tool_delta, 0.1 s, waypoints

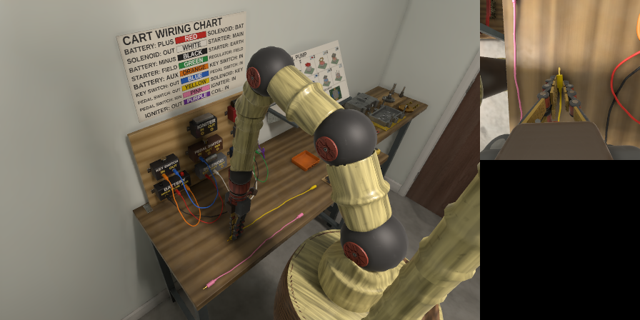R -13 931 640, -7 98 -20, -70 9 71, 12. Camera 1833, 1 65 76, 100 -1 0

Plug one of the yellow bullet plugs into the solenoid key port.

R500502498499500499489
